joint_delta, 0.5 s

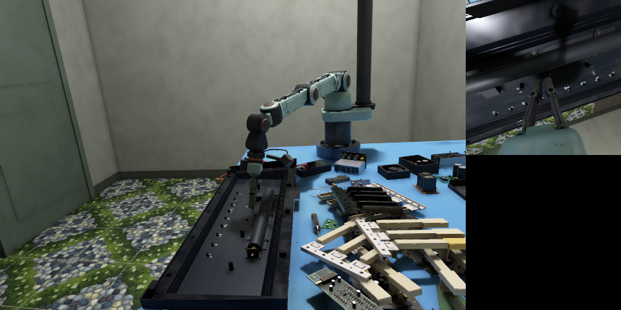R joints 25 86 1 18 9 64 57, 541 -266 46, 17 -13 -98, 99 2 17, 6. Camera 1275 -125 391, -93 -23 -28, -21 97 -10

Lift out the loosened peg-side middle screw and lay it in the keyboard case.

R536484513538492480473501
